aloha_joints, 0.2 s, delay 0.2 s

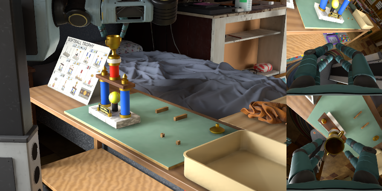R joints 41 87 -19 135 105 -107 141, 320 -311 365, 0 0 -100, -4 -100 0, 56, tips 19 -36 131, 19 36 131, -19 37 131, -19 -37 131. L joints 44 69 -97 125 -59 22 -146, 250 52 127, -7 -87 -50, -85 -21 49, 5, tips 19 11 131, 19 -10 131, -19 -12 131, -19 11 131. Torso joints 780. Base. Camera -1317 -537 654, 95 6 -31, 7 -100 0
[0.764, 1.196, -1.685, 2.183, -1.024, 0.388, -2.545, 0.05, 0.019, 0.011, 0.131, 0.019, -0.010, 0.131, -0.019, -0.012, 0.131, -0.019, 0.011, 0.131, 0.720, 1.516, -0.329, 2.352, 1.825, -1.870, 2.458, 0.50, 0.019, -0.036, 0.131, 0.019, 0.036, 0.131, -0.019, 0.037, 0.131, -0.019, -0.037, 0.131, 0.780, 0.000, 0.000, 0.000]

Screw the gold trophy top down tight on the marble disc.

[0.764, 1.197, -1.685, 2.183, -1.024, 0.388, -2.545, 0.05, 0.019, 0.011, 0.131, 0.019, -0.011, 0.131, -0.019, -0.011, 0.131, -0.019, 0.011, 0.131, 0.694, 1.510, -0.301, 2.348, 1.824, -1.878, 1.418, 0.51, 0.018, -0.037, 0.131, 0.019, 0.036, 0.131, -0.019, 0.037, 0.131, -0.019, -0.037, 0.131, 0.780, 0.000, 0.000, 0.000]
